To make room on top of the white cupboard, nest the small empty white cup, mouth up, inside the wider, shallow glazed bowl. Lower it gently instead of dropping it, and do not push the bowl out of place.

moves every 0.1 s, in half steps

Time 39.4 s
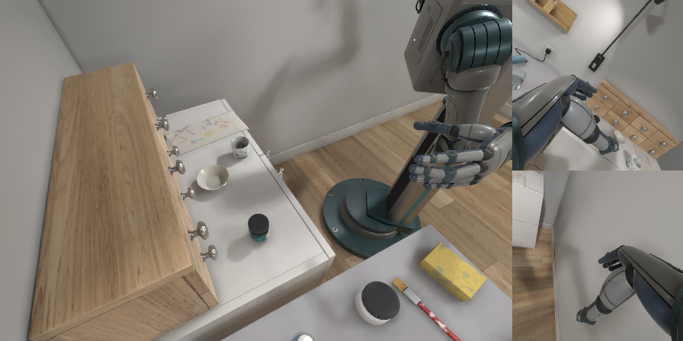C548 R612563551500600500404500527093t515490622i521603619m504605623r487605619l472601598e682587551 L564572326412518543545509589093t515510622i521397619m504395623r487394619l472398598e641631381

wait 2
Li501500500r500508502l500502501
Li502500500m501500500r500536501l501519507
Lm502500500r501558485l504543503
Li502500500r503562465l508561482
Lr504540461l509550468
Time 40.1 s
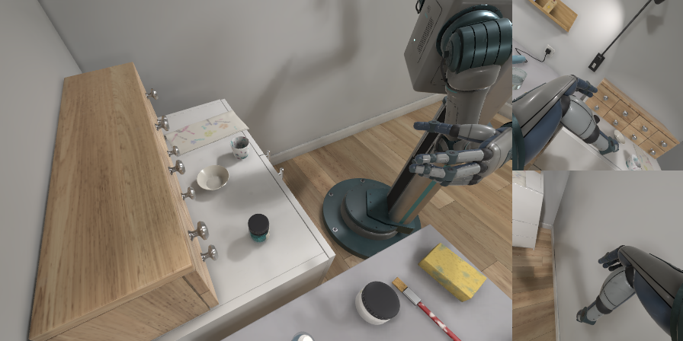C548 R612563551500600500404500527093t515490622i521603619m504605623r487605619l472601598e682587551 L564572326412518543545509589093t515510622i523397619m506395623r488451608l475440603e641631381

Lr503517471l507528470
Ll503507486
Lt500499500i500501500m500501500r500502494l502502494
L488504499498502498500t500495500i500504501m500505500r500501497l501500497
L468508500498502496500
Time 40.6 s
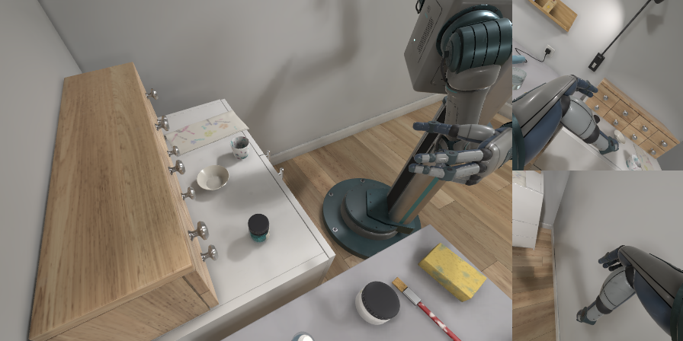C548 R612563551500600500404500527093t515490622i521603619m504605623r487605619l472601598e682587551 L563573326412519544546509588093t515508622i524398619m506396623r491469579l481468572e641631381

L448514503496504494500t500495500m500505500
L431520509495506490500t500499500i500503501m500501500l501500499
L417524516495508488500t500499500i500502501m500501500
L411526526493508488500
L408530533493508486500
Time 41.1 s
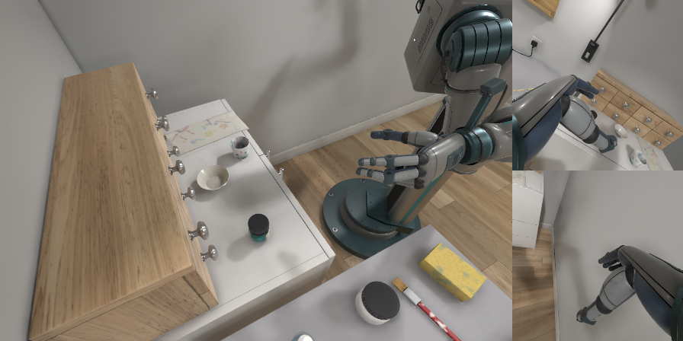C548 R612563551500600500404500527093t515490622i521603619m504605623r487605619l472601598e682587551 L544579330417529548552509585088t515504622i524402621m506401623r491469578l481468571e634632374

L410532540493508486500
L414532546493508486500
L415534550493508486500
L417534554493508486500
L421536558493508486500
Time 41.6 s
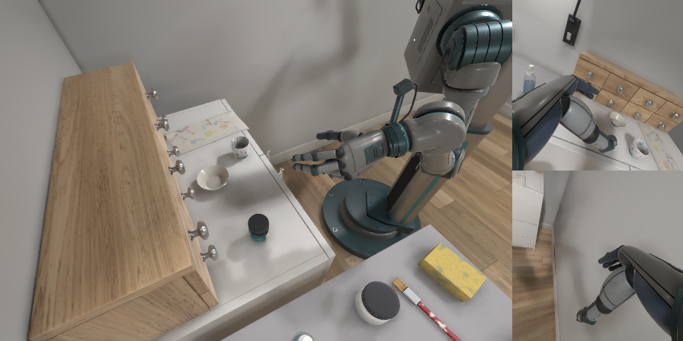C548 R612563551500600500404500527093t515490622i521603619m504605623r487605619l472601598e682587551 L520588343426543552561507579087t515504622i524402621m506401623r491469578l482468570e624632370

L425536560493508486500
L427538562493508486500
L429540562493508486500
L431542565491510486500
L435542565493510486500
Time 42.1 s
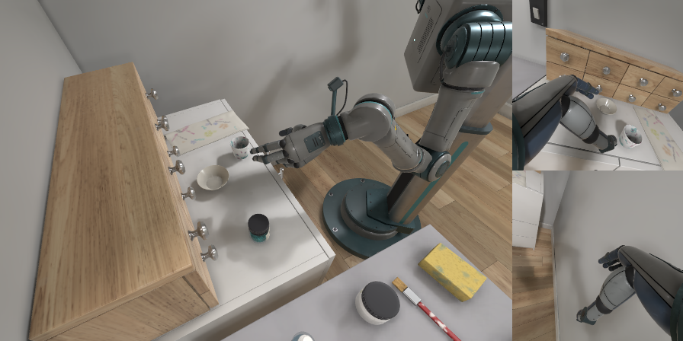C548 R612563551500600500404500527093t515490622i521603619m504605623r487605619l472601598e682587551 L502598359436555554567504574087t515504622i524402621m506401623r491469578l482468570e612631368

L439544561493508486500e448502529
L449542552495506488500e440510585
L458538546495504490500e440506615
L468532538496504494500e457498594
L479524525496504496500e475496557
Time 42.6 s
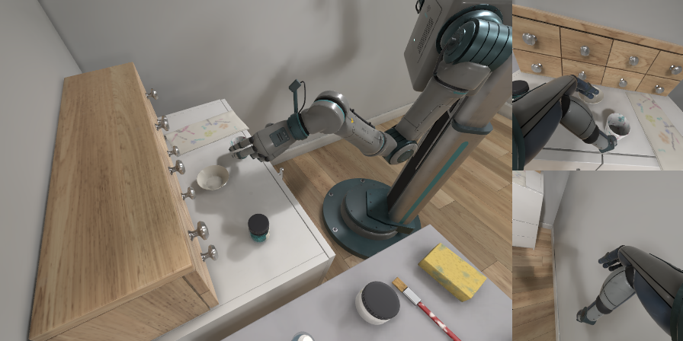C548 R611563551500600500404500527093t515490622i521603619m504605623r487605619l472601598e682587551 L488610375448565555573501569087t515504622i524402621m506401623r491469578l482468570e598631388

L489516511498502496500e486496531
L496506504
hold
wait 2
L500500500
L500502502t500498500
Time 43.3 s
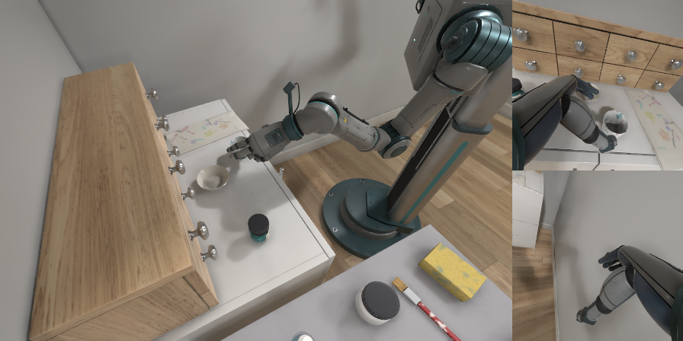C548 R612563551500600500404500527093t515490622i521603619m504605623r487605619l472601598e682587551 L486612377449566555573500568087t515504622i524402621m506401623r491469578l482468570e596631392

L496510510t500490501i500505501m500505500r500500498l501500499e499500520
L489520519498500498500t500496500i500503501r500500499l501500500e496498538
L485528527t500488500i499506501m500507500r500501498l501500499e494494548
L480534531498500498500t500502499i500501500m501501500r500500501l500500501e495492550
L481532527498500498500i500499500e496492542
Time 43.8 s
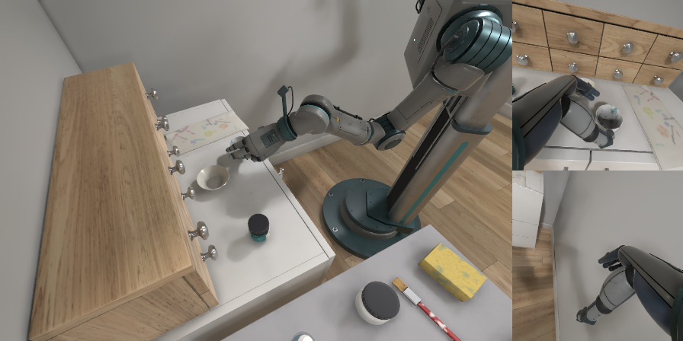C548 R612563551500600500404500527093t515490622i521603619m504605623r487605619l472601598e682587551 L483618382450567554574500568072t515494622i523408622m506407623r491469577l482468570e595630401

L485526523498500498500e496494530
L489520515i500499500m500499500e499496520
L491514512498500500500r500500499e497496512
hold
hold
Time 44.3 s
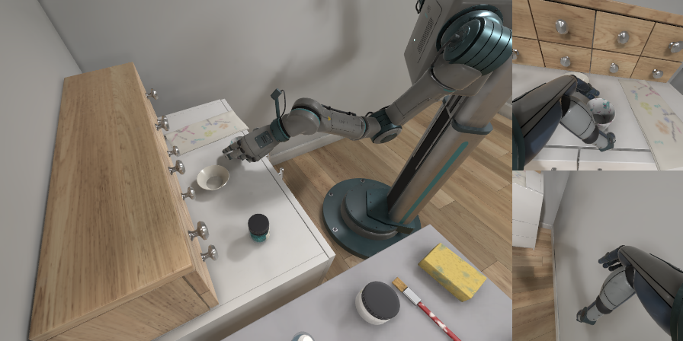C548 R612563551500600500404500527093t515490622i521603619m504605623r487605619l472601598e682587551 L480622386451569553574500568079t515500622i524406622m507405623r491469578l481468571e595629406

Lt500499500i500501500m500501500
Lt500488500i500512501m500512500
Li500511501
Lt500489500i500516501m500512500
Lt500493500i500514500m500512500
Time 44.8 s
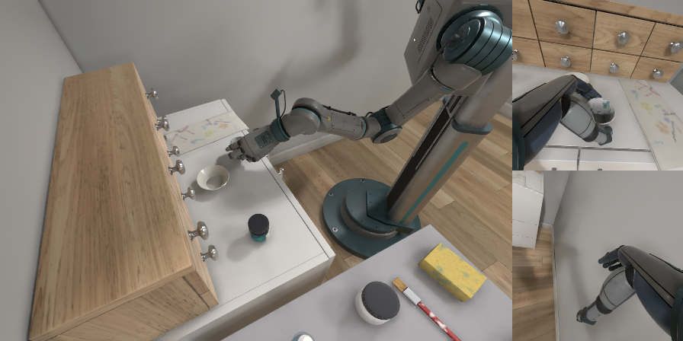C548 R612563551500600500404500527093t515490622i521603619m504605623r487605619l472601598e682587551 L480622386451569553574500568054t515488622i524420623m506418623r491469578l481468571e595629406

Lt500495500i500512500m500512500
Lt500504500i500497500m500500499
Lt500498500i499497500m500498499r500501497l501500498
Lt500494500i499498500r500501496l502501496
L498492498t500489499i499507499m500507499r500501496
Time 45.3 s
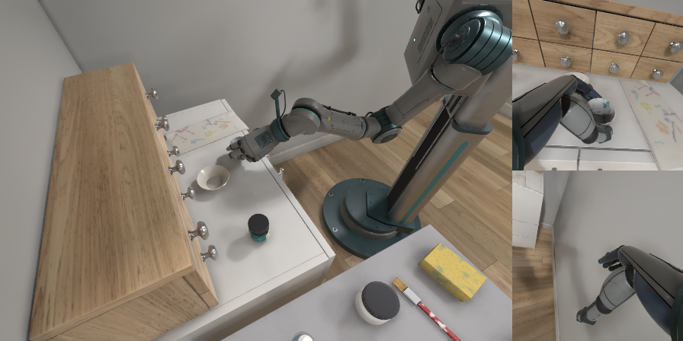C548 R612563551500600500404500527093t515490622i521603619m504605623r487605619l472601598e682587551 L480622386451569553574500568052t515488622i523421623m507422622r491469576l482468569e595629406

L496480496500498500500r500501496l502500496
L491468486500494500500i500508500r500501496l502500496
L481460471500490500500t500491499i500506500r500501496
L470460452500488500500r500501496l501501496
L461466436500486500500r500501496l500501496
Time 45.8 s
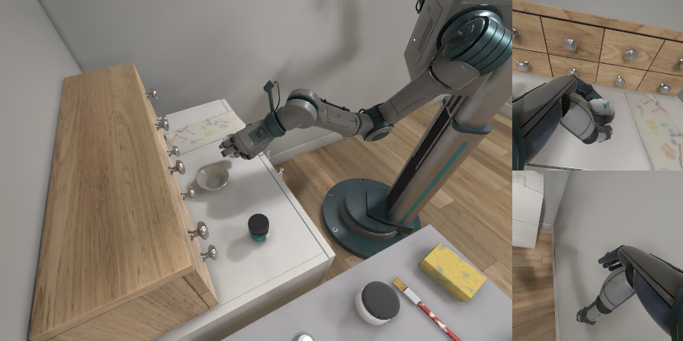C548 R612563551500600500404500527093t515490622i521603619m504605623r487605619l472601598e682587551 L475613378447569549568500573049t515488623i524424623m507424622r492471571l483469562e587625405

L458474428500484500500e450478465
L460484428500484500500t501491498r500501496l500500497e458480462
L463492436500484500500r500501496e468482464
L469500446500486500500
L476508461500490500500r500500497l501499499
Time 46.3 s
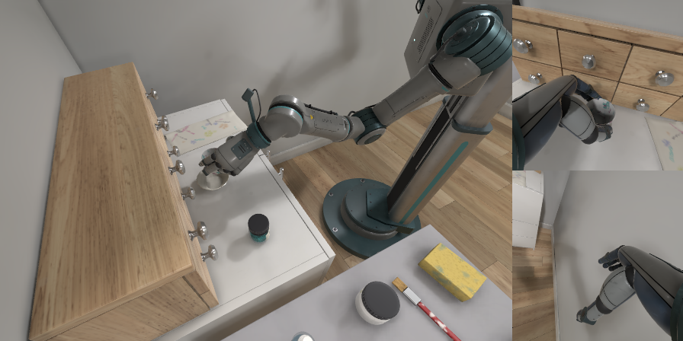C548 R612563551500600500404500527093t515490622i521603619m504605623r487605619l472601598e682587551 L464610360441569542558500582048t516487622i524423623m507424623r492472566l483470558e576620396

L485514473500494502500
L493512486
Lr500499497
hold
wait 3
L500502500
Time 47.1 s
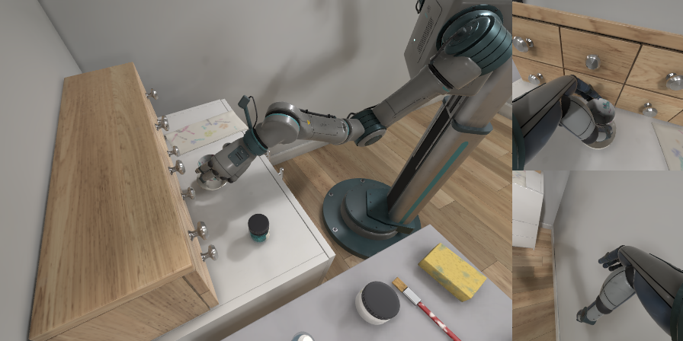C548 R612563551500600500404500527093t515490622i521603619m504605623r487605619l472601598e682587551 L463612358440569541556500583048t516487622i524423623m507424623r492471564l483469556e575619394

L500508502
L500512502
L500512500
L500510500
L500510502
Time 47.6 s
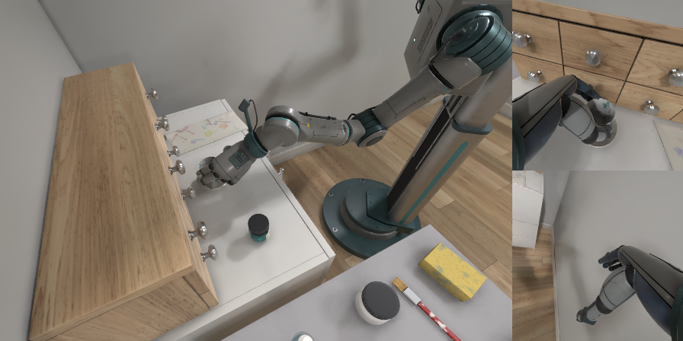C548 R612563551500600500404500527093t515490622i521603619m504605623r487605619l472601598e682587551 L463615358440569541556500583048t516487622i524423623m507424623r492471564l483469556e576620394

L500510502
L500510500
L500510500
L500512500
L500512500
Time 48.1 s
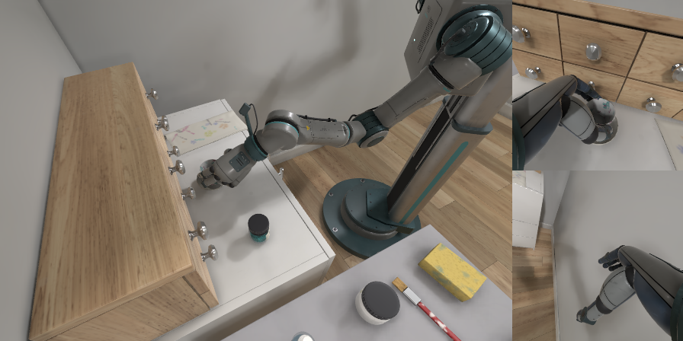C548 R612563551500600500404500527093t515490622i521603619m504605623r487605619l472601598e682587551 L463618358440569541556500583048t516487622i524423623m507424623r492471564l483469556e577621394

L500510500
L500510500
L500510500
L500510500
L500508500
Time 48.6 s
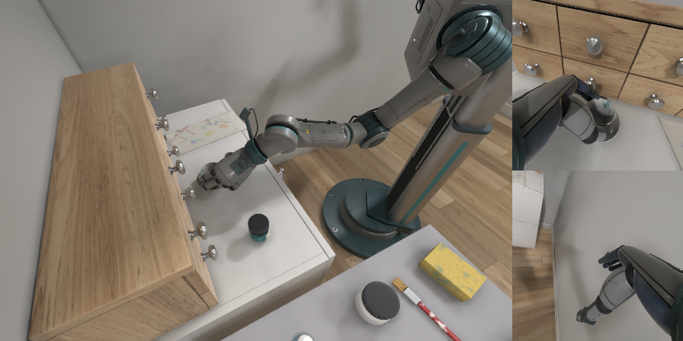C548 R612563551500600500404500527093t515490622i521603619m504605623r487605619l472601598e682587551 L463621358440569541556500583048t516487622i524423623m507424623r492471564l483469556e578622394

L500506500
L500504500
L500506500
L500508500
L500500500
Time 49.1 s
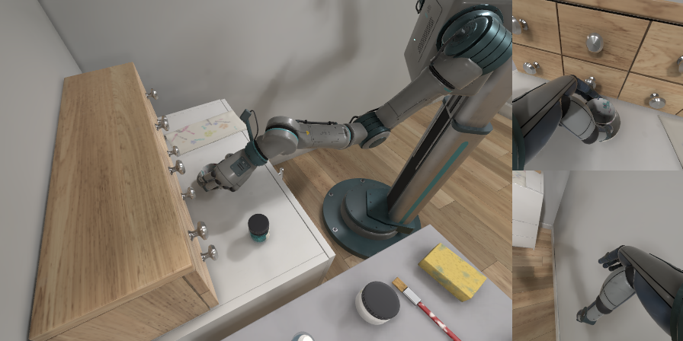C548 R612563551500600500404500527093t515490622i521603619m504605623r487605619l472601598e682587551 L463622358440568541556500583048t517487622i524423623m507424623r492471564l483469556e579622394

Lt498492498
hold
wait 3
Lt499495499i500504499m500504499r500500499
L500500502t500499500i500501500m500501500r500500499l500500501
Lt500502500i500498500m500498500r499500500l499500500
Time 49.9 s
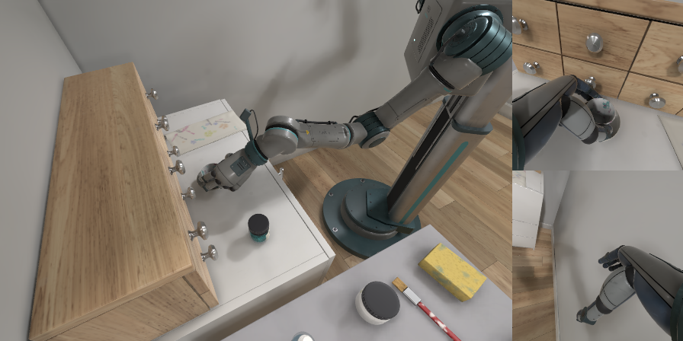C548 R612563551500600500404500527093t515490622i521603619m504605623r487605619l472601598e682587551 L463622358440569541556500583049t516487622i524423623m507423623r492471564l483469556e579622394

L502496502t500504500i500496500m500496500r499500500l501500500
L504490500t500506500i500491500m500493500r500500501l500500502
L506484500t500509499i500488499m500489500r500499505l501501506
L510476495t499504499i500491499r500499506l500501508
L517468489i500496500l500500506
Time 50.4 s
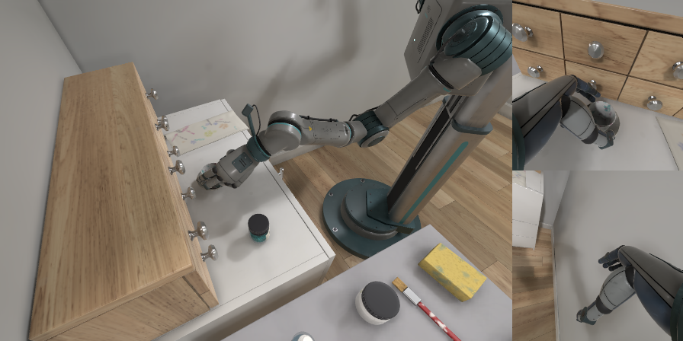C548 R612563551500600500404500527093t515490622i521603619m504605623r487605619l472601598e682587551 L465617358440569541556500583070t515496622i524410622m507412623r492470570l483470562e578622395

L525458483m499498500r500499503l500500505
L531452480t500499500i500501500r500499503l499498507
L542442470r499499503
L552436463r499499503e486490493
L552438463r499499503e485488489
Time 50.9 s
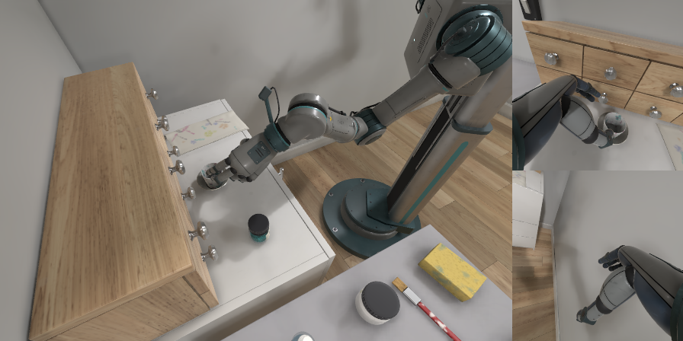C548 R612563551500600500404500527093t515490622i521603619m504605623r487605619l472601598e682587551 L474604351440569541556500583069t515494622i524411622m506411623r491469575l481468569e575620395

L546448466l501499502
L535460472r500500502
L527472479
L515484489
L504496496
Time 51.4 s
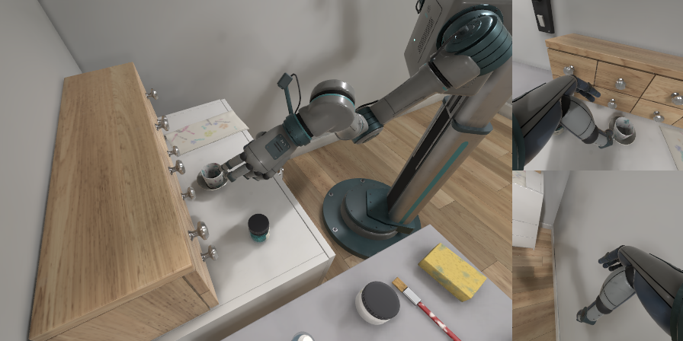C548 R612563551500600500404500527093t515490622i521603619m504605623r487605619l472601598e682587551 L483594344440569541556500583069t515494622i524411622m506411623r491468579l482467570e572617394

hold
hold
hold
hold
hold
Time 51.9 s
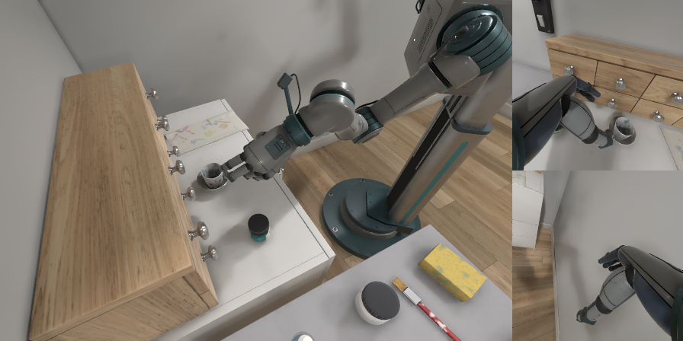C548 R612563551500600500404500527093t515490622i521603619m504605623r487605619l472601598e682587551 L483594344440569541556500583069t515494622i524411622m506411623r491468579l482467570e572617394

hold
hold
hold
hold
hold
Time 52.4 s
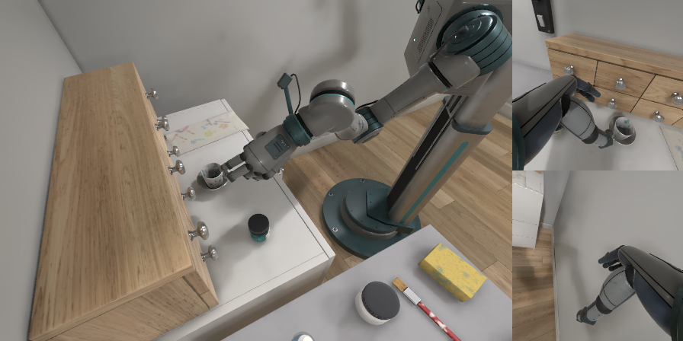C548 R612563551500600500404500527093t515490622i521603619m504605623r487605619l472601598e682587551 L483594344440569541556500583069t515494622i524411622m506411623r491468579l482467570e572617394

done
